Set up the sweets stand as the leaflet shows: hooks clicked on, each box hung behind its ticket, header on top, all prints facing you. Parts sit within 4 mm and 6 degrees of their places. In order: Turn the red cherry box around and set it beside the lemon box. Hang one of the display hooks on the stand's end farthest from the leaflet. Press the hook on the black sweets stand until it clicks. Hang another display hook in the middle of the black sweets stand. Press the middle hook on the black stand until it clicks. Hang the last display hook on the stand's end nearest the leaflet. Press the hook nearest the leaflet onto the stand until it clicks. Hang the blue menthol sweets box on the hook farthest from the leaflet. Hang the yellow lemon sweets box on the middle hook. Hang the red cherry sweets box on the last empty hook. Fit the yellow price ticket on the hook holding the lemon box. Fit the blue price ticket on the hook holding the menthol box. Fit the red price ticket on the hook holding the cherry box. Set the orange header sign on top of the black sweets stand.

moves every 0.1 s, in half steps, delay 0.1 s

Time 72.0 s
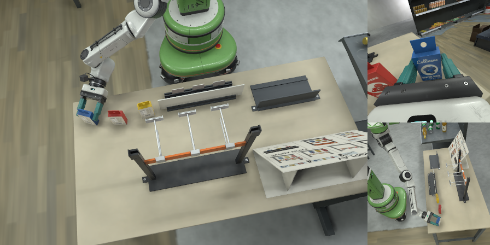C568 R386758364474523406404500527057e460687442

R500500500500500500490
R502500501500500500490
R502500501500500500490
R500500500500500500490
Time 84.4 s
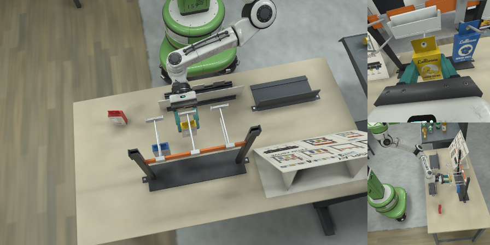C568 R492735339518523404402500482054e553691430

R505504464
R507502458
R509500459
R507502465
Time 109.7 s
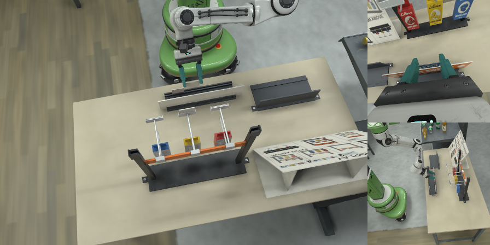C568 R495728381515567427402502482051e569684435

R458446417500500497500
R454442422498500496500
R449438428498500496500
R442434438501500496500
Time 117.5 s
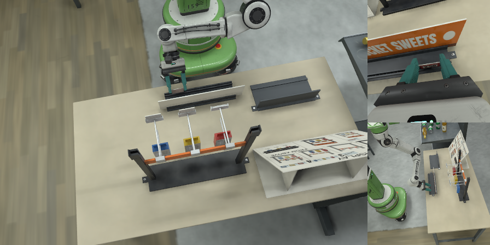C568 R479762395514565425402500482053e552698438

hold
R500498500500500500497
hold
hold
R500500500
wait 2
R500478500
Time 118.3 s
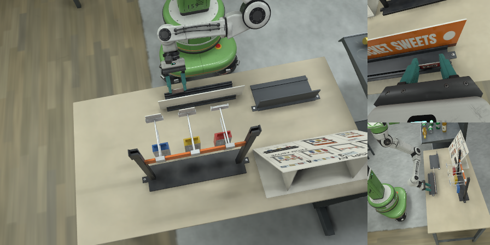C568 R479762395514565425402500482051e552698438

R500452500
R501426498e514486491
R504410495e516484489
R513404487501500498500e521474483
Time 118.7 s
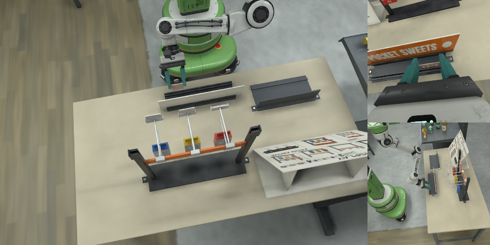C568 R479750394514565425402500482051e554696436

R524404475e526466479
R536408462500500497500e535460481
R548418454499500494500e539458485
R553424447
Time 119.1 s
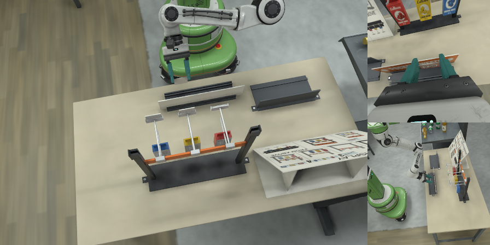C568 R486730388515565426402502482051e560689433

R555428444501498496500
R557430443501500496500
R557430443501500496500
R558430444501500496500
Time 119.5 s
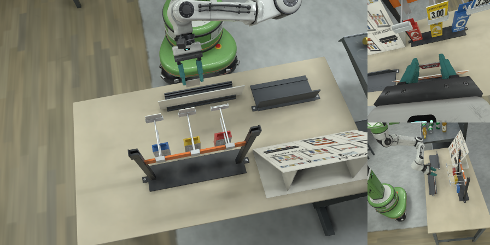C568 R498714376517565426402505482051e570678430

R557430443501500496500
R557430443499500494500e533450500
R555434441499500494500e529454502
R550456435e520462500
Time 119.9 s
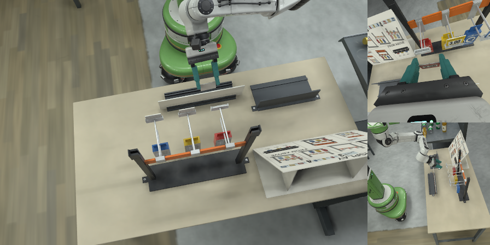C568 R510699363519565426402509482051e578666429

R542480429501500498500e511476499
R527502445
R512516469498500499500
R501518488
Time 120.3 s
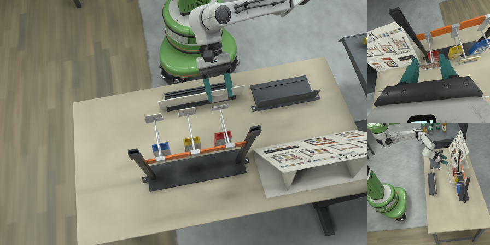C568 R518696351520565427402510482051e581661429

R500512497
hold
R499502502
hold
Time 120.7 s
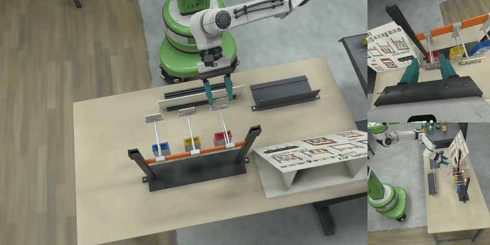C568 R518698350521564426402511482051e581662430

hold
R500502503
R500506503
R499512502
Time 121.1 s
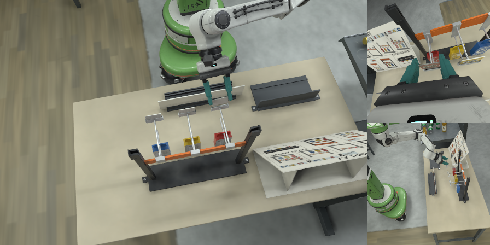C568 R517699350521564426402511482051e581662430

R498516499
R497512498
R497506498499500502500
R498508499498500506500
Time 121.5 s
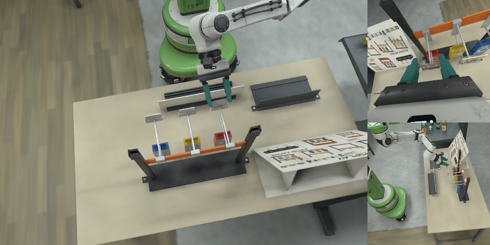C568 R517701350521564426402510482051e580664430

R503514500499500512500
R504520501502500514500
R504520501505500514500
R503512500503500510500
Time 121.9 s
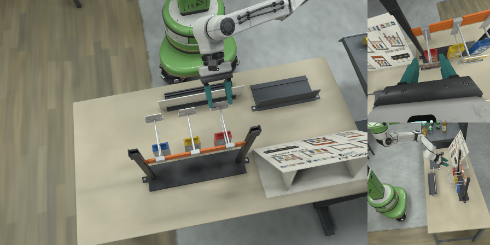C568 R518705350515566427402503482051e581666433

hold
hold
R500500500500500500514
hold
hold
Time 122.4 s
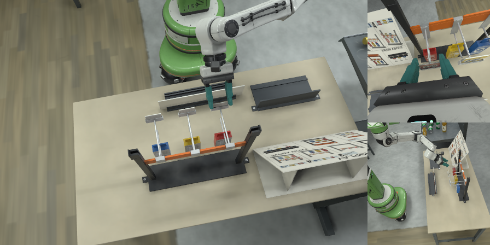C568 R518706349513567427402500482052e582668435

R500500500
hold
hold
hold
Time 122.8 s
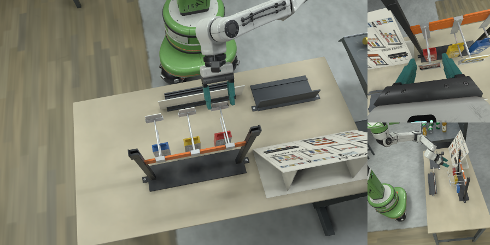C568 R518706349513567427402500482065e582668435

hold
hold
R497472513502500501497
R492452527502498507500
R488478536508486529500
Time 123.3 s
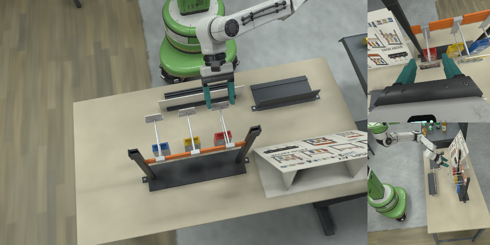C568 R518704350513568427402499482065e583667435

R485518539515476549500
R482538539519472560497
R481542538521470561500
R481544538522468560497
